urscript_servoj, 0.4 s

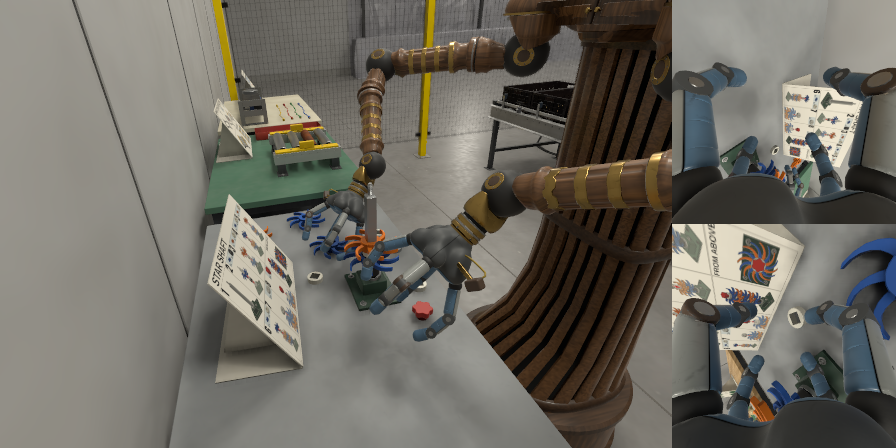R joints 41 90 -128 110 12 -35 -43, 754 -98 96, 63 36 -69, -77 38 -51, 96, tips 0 -63 179, 52 0 178, 0 53 179, -62 0 179. L joints 66 93 -117 130 24 -55 -47, 689 296 199, 71 -4 -70, 54 68 50, 142, tips 0 82 178, 79 0 179, 0 -80 179, -67 0 179. Torso joints 325. Base. Camera 882 818 669, -16 -87 -48, -98 21 -6
servoj([0.7088, 1.5740, -2.2295, 1.9199, 0.2126, -0.6108, -0.7451]) # right
rq_move(130) # right
set_thumb([0.000, -0.063, 0.179]) # right
set_index([0.052, 0.000, 0.178]) # right
set_middle([0.000, 0.053, 0.179]) # right
set_ring([-0.062, 0.000, 0.179]) # right
servoj([1.1594, 1.6181, -2.0369, 2.2660, 0.4203, -0.9661, -0.8248]) # left
rq_move(70) # left
set_thumb([0.000, 0.082, 0.178]) # left
set_index([0.079, 0.000, 0.179]) # left
set_middle([0.000, -0.080, 0.179]) # left
set_ring([-0.067, 0.000, 0.179]) # left
set_torso([0.325])
set_base([0.000, 0.000, 0.0000])

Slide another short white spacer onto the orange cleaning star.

servoj([0.6506, 1.5281, -2.2272, 1.8179, 0.2105, -0.5869, -0.7505]) # right
set_index([0.079, 0.001, 0.179]) # left
set_base([0.000, 0.000, -0.0001])
